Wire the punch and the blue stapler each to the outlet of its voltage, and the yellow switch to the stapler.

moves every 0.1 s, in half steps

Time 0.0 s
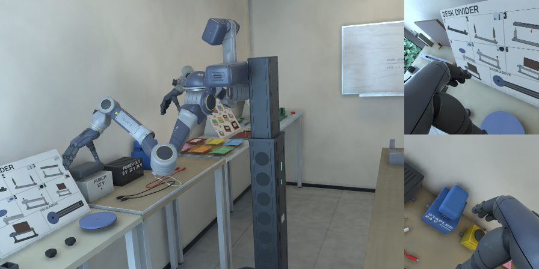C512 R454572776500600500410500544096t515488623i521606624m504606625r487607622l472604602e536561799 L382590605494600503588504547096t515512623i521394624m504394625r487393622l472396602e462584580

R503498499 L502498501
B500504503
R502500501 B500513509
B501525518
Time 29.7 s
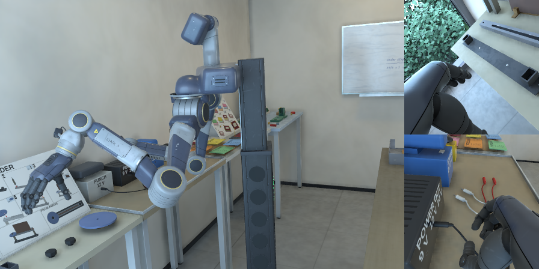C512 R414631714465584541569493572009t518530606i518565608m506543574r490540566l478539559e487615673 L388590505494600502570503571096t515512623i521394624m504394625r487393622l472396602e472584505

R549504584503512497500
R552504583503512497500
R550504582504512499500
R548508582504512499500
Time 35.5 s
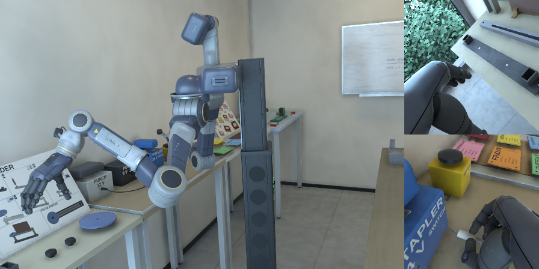C512 R443642785454586523545500589001t517534606i518556608m506544563r490543556l478542551e494616683 L388590506494600501570503571096t515512623i521394624m504394625r487393622l472396602e472584505

R486500510502490501500t501506497i501494497
R487500508t501505498i501495497
R487498508499496502500
R487498507i501495497
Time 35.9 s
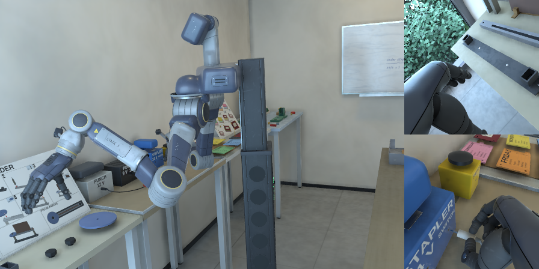C512 R440642787452585521541500591001t518534606i519556608m506544563r490543556l478542551e492615685 L388590506494600501570503571096t515512623i521394624m504394625r487393622l472396602e472584505

R490500505500500500500
R492498504
hold
R495498503t501507497i501494497
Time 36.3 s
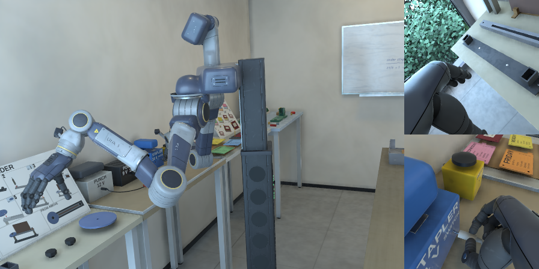C512 R438642788453585521541500591001t517534606i519556608m506544563r490543556l478542551e491614686 L388590506493600502570504571096t515512623i521394624m504394625r487393622l472396602e472584505

Rt501508496i501493496
Ri501492496
Rt502510495i501491495
Ri502490494
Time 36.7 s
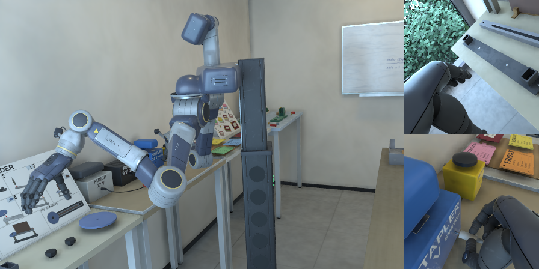C512 R438642788453585521541500591001t516535606i518556609m506544563r490543556l478542551e491614686 L388590506494600502570503571096t515512623i521394624m504394625r487393622l472396602e472584505

Rm500501500
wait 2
R496498501t503513493i503488492
R491498501t504519488i504482487
R487498502t505522486i505480485
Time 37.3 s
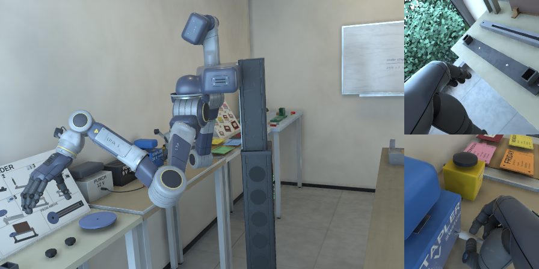C512 R438642788453586521541500591001t516535606i518556608m506545563r490543556l478542551e491614686 L388590506493600502570504571096t515512623i521394624m504394625r487393622l472396602e472584505

R484496503t505523486i505479485
R487496502
R482496503
R480496504i505479484
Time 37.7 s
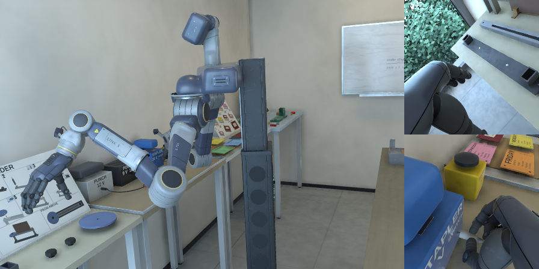C512 R437642788453586521541500591000t516535606i518556609m506545563r490543556l478542551e490614687 L388590506493600502570504571096t515512623i521394624m504394625r487393622l472396602e471584506

R477496506
R475496505
R478496504
hold
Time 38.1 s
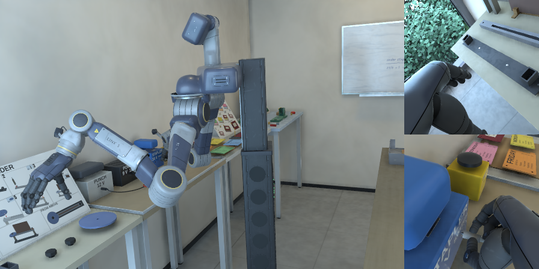C512 R435642789453586521542500591000t515536606i518557609m506545563r490543556l478542551e489613688 L388590506493600502570504571096t515512623i521394624m504394625r487393622l472396602e471584505

hold
R483496501
hold
R485496500t505516491i504483489
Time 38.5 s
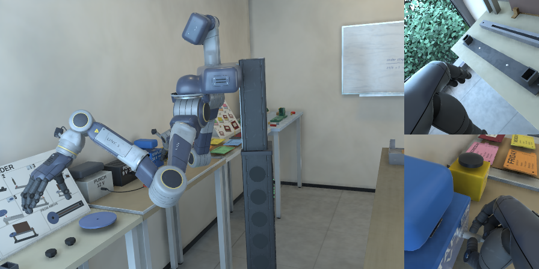C512 R435642789453586522542500591000t515536606i518557609m506545563r490543556l478542551e489613688 L388590506493600501570504571096t515512623i521394624m504394625r487393622l472396602e471584505

R492496500t501506497i501493497
R497496497t500499500i500501500
R499496497t500498500i500502500
Rt500496501i500503500
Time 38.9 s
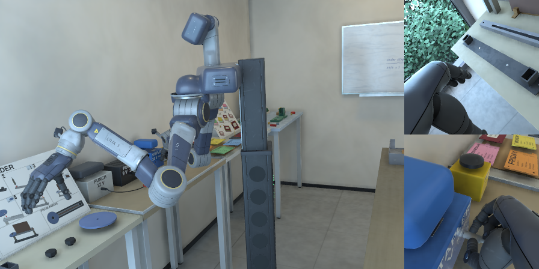C512 R434641789452585522541500591002t515535606i518559609m506545563r490543556l478542551e489613688 L388590506494600501570503571096t515512623i521394624m504394625r487393622l472396602e471584505

R503500497t500495500i500503499
R509502497t500498500i499503499
R518502495
R525500493i499503500m500500501r500500501l500500501
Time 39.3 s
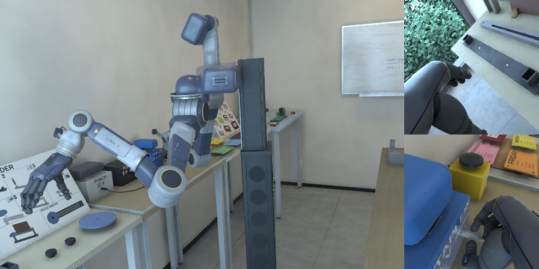C512 R435642788453585521541500591007t515532606i518562609m506545563r490543556l478542551e490614687 L388590506494600501570504571096t515512623i521394624m504394625r487393622l472396602e472584505

R525500493t502500500i500501500m500499505r500498503l501498503
R521502492t502499500m500498507r500497504l500499503
R516502495i500499499m500498508r500498507l500498505
R511500497m500500506l500499503
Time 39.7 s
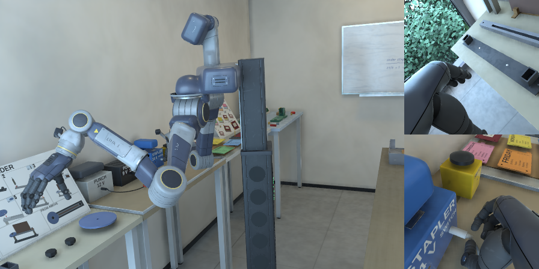C512 R440642786452585522541500591007t517532606i518563608m506543570r490540561l478540555e493615684 L388590506494600501570503571096t515512623i521394624m504394625r487393622l472396602e472584505

R506500500m500500503r500500504
Rm500500502r500500502l501500502
Rt500500501r500500502
hold
Rt500504500i500496500l500500502
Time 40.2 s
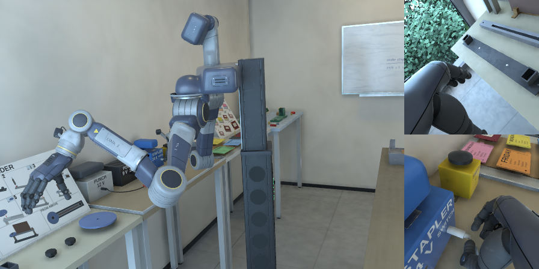C512 R441642786453585521541500591007t518531607i518563608m506543573r490540566l479540558e493615684 L388590506494600501570503571096t515512623i521394624m504394625r487393622l472396602e472584505

Rt500505500i501495500
Ri501495500
Ri501495500
Ri500495500
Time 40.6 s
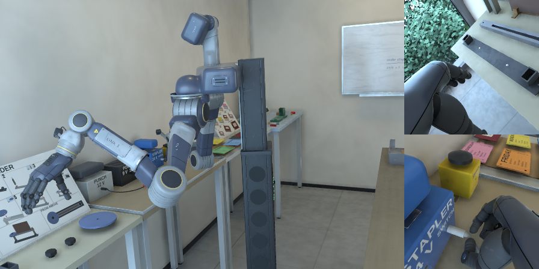C512 R441642786453585521541500591001t517535607i519558608m506543574r490540566l478539560e493615684 L388590506494600502570503571096t515512623i521394624m504394625r487393622l472396602e472584505

Rt500502499i500495500
Rt500503499i500495500
Rt500504499i500499500
Rt500505499
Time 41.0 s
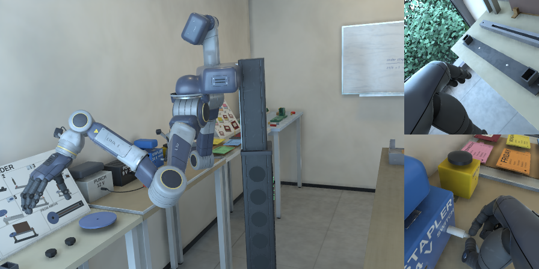C512 R441642786453585522541500591000t517535607i519554609m506543574r490540566l478540560e493615684 L388590506494600502570503571096t515512623i521394624m504394625r487393622l472396602e472584505

R499500502t501503498i501496498r500500499
Rt501504497i501494497m500500498r500500497l501500498
R499500502t501504497m500500497
R497500501t501505497i501494497m500500497r500500497l500500497
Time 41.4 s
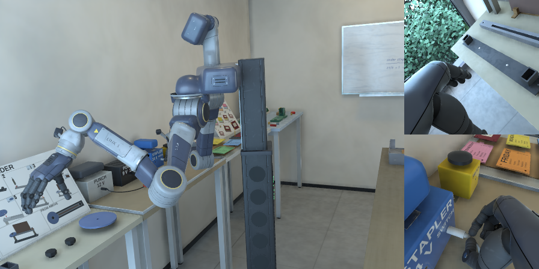C512 R441642787453585522541500591000t517536607i519553608m506543572r490540564l479540558e493615684 L388590506494600501570504571096t515512623i521394624m504394625r487393622l472396602e472584505

Rt501506497i501494497m500500497r500500497
R496500499i501493496m500500497r500500497l500500498
R492500500t501507496m500500497r500500497l501501498
R489498501t502508496i502492496m500500497r500500497l501501498
R485498502i502492495m500500497l500501498
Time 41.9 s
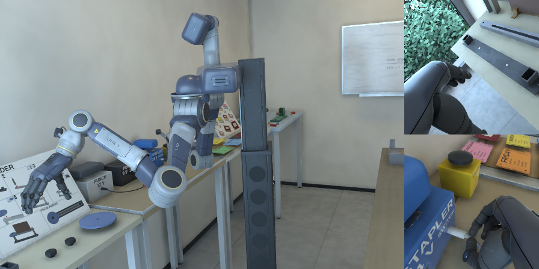C512 R440642787453585522541500591000t516536606i519553608m506543567r490540560l479540555e492615684 L388590506493600502570504571096t515512623i521394624m504394625r487393622l472396602e471584505

R482498503t502508496m500500497r500501498l500500498
R479498502r500501498l500500498
R473498500i496493496m500501498l500501498
R475500501t504506498i496498500r500501499
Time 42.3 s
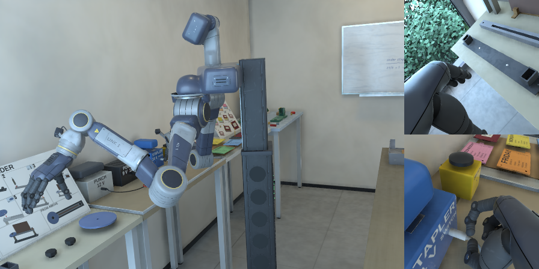C512 R439641787453585522542500591000t513535606i524550605m507543564r490541557l478541552e491614685 L388590506493600502570504571096t515512623i521394624m504394625r487393622l472396602e471584506

R475500501t504505498i496498501m500501501r499501501l500500501
R483506501t504503499m500500503r500501502
R494510500t502503499i499499501l501499502
Rt502504499i500498500m500500502
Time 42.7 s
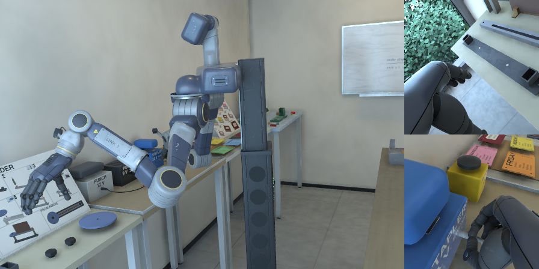C512 R435640788452585522541499591000t516538605i520549605m507544566r490542559l478541553e490614686 L387590505494600502570503571096t515512623i521394624m504394625r487393622l472396602e471584505

hold
Rt502504498
Rt502501499i500501501m500500501r500499501l500500501
Rt501496500i498509502m500499505r499500503l501498503
Rt501492503i498515503m500500504r500499506l501498503
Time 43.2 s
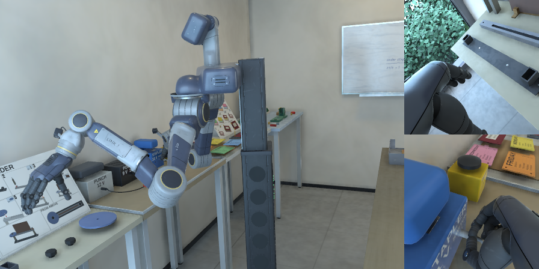C512 R435640787452585522541499591000t517537605i520550605m507544568r490541560l479540555e490614686 L388590505494600502570503571096t515512623i521394624m504394625r487393622l472396602e472584505

Rt500492501i497516503m500501504r500499505l500498503
Rt500495501i498514503m500500502l500500502
Ri498510503m500500502r500500502
Ri500501501m500499502r500500501l500501501
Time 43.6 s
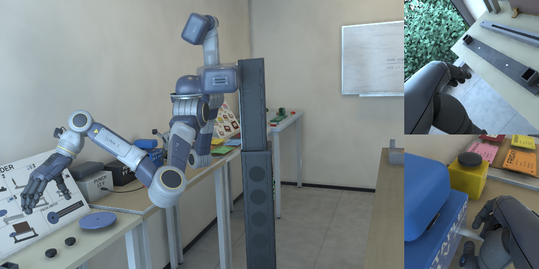C512 R435642787453585521541500591011t517530607i517568608m507544572r490541565l479538558e490614686 L387590506494600501570503571096t515512623i521394624m504394625r487393622l472396602e472584505

Ri500497500l500500501
Rl500500501
hold
R507490498
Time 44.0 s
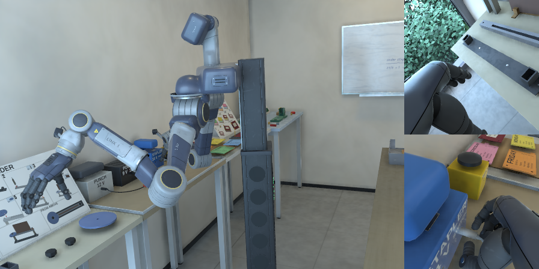C512 R435641787453585521541500591010t517529607i517565608m507543574r490541566l479539559e490614686 L388590506494600501570504571096t515512623i521394624m504394625r487393622l472396602e472584505

R514476494
R527462487500506500500
R536454478500514500500
R536458459500524500500
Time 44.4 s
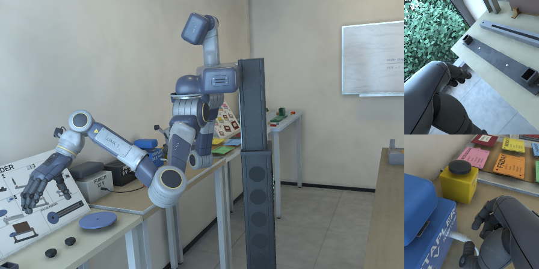C512 R440634785454585524545499589010t517529607i517565608m507543574r490541566l479539559e492615684 L388590506494600501570504571096t515512623i521394624m504394625r487393622l472396602e472584505

R528470437499532502500
R510488415501538503500
R492504399502540501500
R483512394502540501500
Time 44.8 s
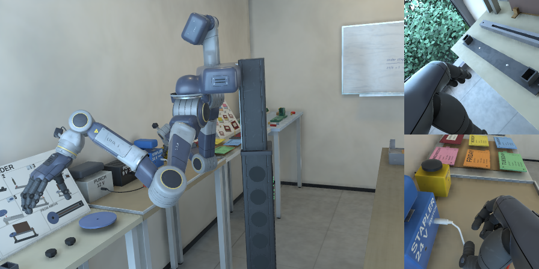C512 R443631768461585536567499574010t517529607i517565608m507543574r490541566l479539559e496617676 L388590506494600501570504571096t515512623i521394624m504394625r487393622l472396602e472584505

R481514400501538503500
R482526423499532502500
R483538453500526500500
R486540483500516500500
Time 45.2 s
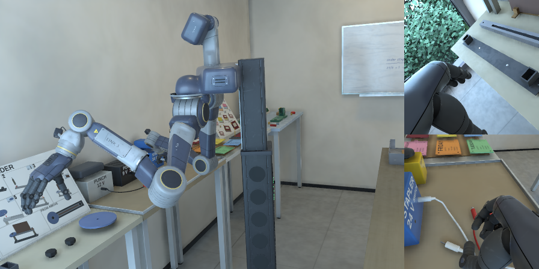C512 R440636751470584546583499556010t517529607i517565608m507543574r490541566l479539559e496617674 L387590505494600502570503571096t515512623i521394624m504394625r487393622l472396602e472584505

R491534503498508499500
R498520508
hold
R502500501
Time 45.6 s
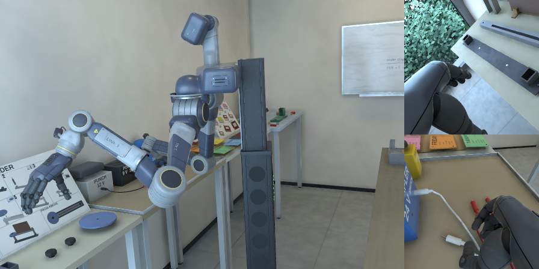C512 R439641752472584546585500552010t517529607i517565608m507543574r490541566l479539559e495617674 L388590506494600501570503571096t515512623i521394624m504394625r487393622l472396602e472584505

hold
hold
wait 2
R499500502
hold
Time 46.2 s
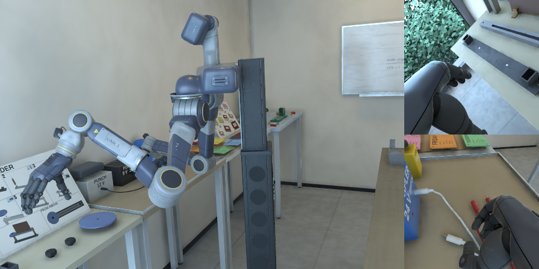C512 R438641752472584546585500553010t517529607i517565608m507543574r490541566l479539559e494617675 L388590506494600502570503571096t515512623i521394624m504394625r487393622l472396602e472584505

R502500501
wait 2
R500510508502502501500
R495522517
R490532524499502502500
